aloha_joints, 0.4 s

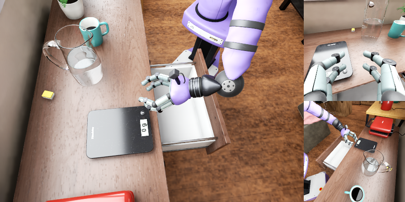R joints -28 47 1 91 -73 69 -136, 657 66 879, 46 -76 -46, -85 -52 1, 44, tips 19 -30 147, 18 30 147, -18 30 147, -18 -30 147. Torso joints 441. Camera 887 242 1401, -38 -25 -89, -62 79 4
[-0.482, 0.823, 0.013, 1.584, -1.279, 1.196, -2.381, 0.35, 0.019, -0.030, 0.147, 0.018, 0.030, 0.147, -0.018, 0.030, 0.147, -0.018, -0.030, 0.147, 0.441]

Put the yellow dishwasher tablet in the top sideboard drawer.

[-0.354, 0.945, -0.037, 1.359, -1.305, 1.131, -2.509, 0.35, 0.019, -0.030, 0.147, 0.018, 0.030, 0.147, -0.018, 0.030, 0.147, -0.018, -0.030, 0.147, 0.441]
